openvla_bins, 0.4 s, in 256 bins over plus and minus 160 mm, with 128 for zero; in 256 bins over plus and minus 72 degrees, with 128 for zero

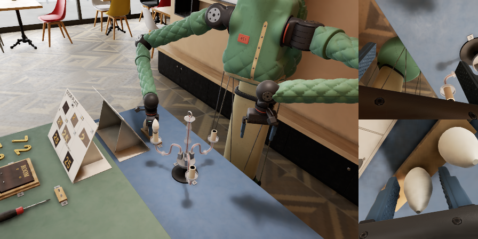R -169 68 1651, -5 83 56, 2 -56 83, 54. L 325 69 1151, -5 83 55, -99 -10 6, 110. Base. Camera 1028, 5 -83 -55

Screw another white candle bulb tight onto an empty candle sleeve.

128 131 130 128 128 128 64 128 128 128 128 128 128 255 128 128 128
